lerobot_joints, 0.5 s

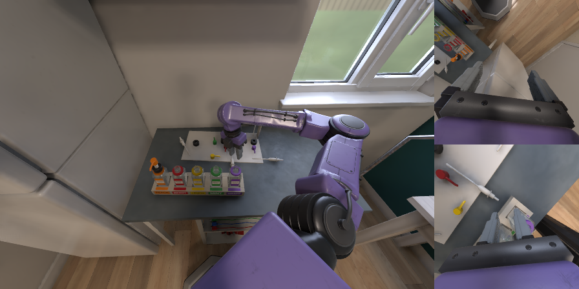R joints 116 81 65 120 -43 -124 -19, 390 -369 162, -15 -12 -98, -97 -18 17, 31. L joints 170 39 49 86 27 -152 100, 379 250 534, 0 0 -100, 0 100 0, 94. Torso joints 716. Base. Head -38 46. Camera 113 -49 653, 55 -43 -72, -61 -79 0
{"right_j1.pos": 115.9, "right_j2.pos": 81.2, "right_j3.pos": 65.3, "right_j4.pos": 120.2, "right_j5.pos": -43.1, "right_j6.pos": -123.9, "right_j7.pos": -19.4, "right_grip.pos": 33, "left_j1.pos": 169.8, "left_j2.pos": 39.1, "left_j3.pos": 49.4, "left_j4.pos": 85.9, "left_j5.pos": 26.9, "left_j6.pos": -151.5, "left_j7.pos": 99.6, "left_grip.pos": 100, "t1.pos": 716.2, "forward.pos": 0.0, "left.pos": 0.0, "turn_left.pos": 0.0, "pan.pos": -37.9, "tilt.pos": 46.1}

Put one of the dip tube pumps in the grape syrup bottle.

{"right_j1.pos": 105.6, "right_j2.pos": 88.6, "right_j3.pos": 60.3, "right_j4.pos": 123.6, "right_j5.pos": -80.4, "right_j6.pos": -89.9, "right_j7.pos": -77.4, "right_grip.pos": 33, "left_j1.pos": 169.7, "left_j2.pos": 39.1, "left_j3.pos": 49.4, "left_j4.pos": 85.9, "left_j5.pos": 26.8, "left_j6.pos": -151.5, "left_j7.pos": 99.6, "left_grip.pos": 100, "t1.pos": 716.2, "forward.pos": 0.0, "left.pos": 0.0, "turn_left.pos": 0.0, "pan.pos": -37.8, "tilt.pos": 46.1}
